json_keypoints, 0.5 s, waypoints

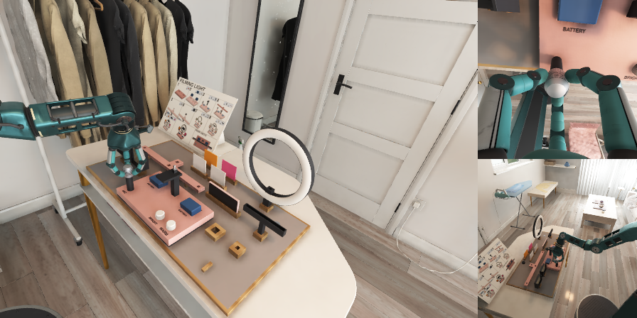R 489 267 122, 0 -1 -100, 23 -97 1, 27, tips 0 -23 152, 18 10 151, -18 11 152. Base. Camera 672 -444 595, 21 84 -51, 98 -18 11
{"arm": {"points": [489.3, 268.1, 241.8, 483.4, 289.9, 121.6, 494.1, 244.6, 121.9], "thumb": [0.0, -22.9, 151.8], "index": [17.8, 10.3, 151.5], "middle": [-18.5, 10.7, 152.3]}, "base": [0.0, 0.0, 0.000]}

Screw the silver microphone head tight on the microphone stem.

{"arm": {"points": [488.9, 268.0, 243.1, 500.4, 289.7, 123.1, 476.8, 246.9, 123.1], "thumb": [0.0, -24.5, 151.8], "index": [18.9, 11.3, 151.5], "middle": [-19.9, 11.4, 152.3]}, "base": [-0.1, 0.0, 0.000]}
